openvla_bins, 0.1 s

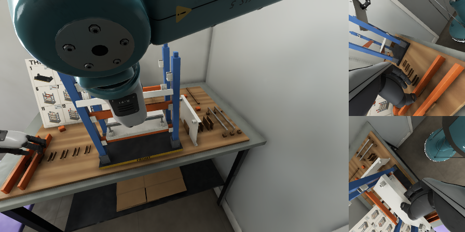R -98 -47 304, -35 -35 87, 11 90 42, 0, tips 18 44 119, 23 58 122, 5 57 121. L -489 122 493, -9 54 84, -96 17 -22, 25, tips 15 -27 124, 21 -67 125, 4 -67 125. Base. Head -16 38. Camera 1279, 0 -79 -61

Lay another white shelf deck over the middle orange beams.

127 129 136 141 123 131 0 128 128 128 128 128 128 128 128 128 128 128 128 128 128 128 66 128 128 128 128 128 128 128 128 128 128 128 128 128 128
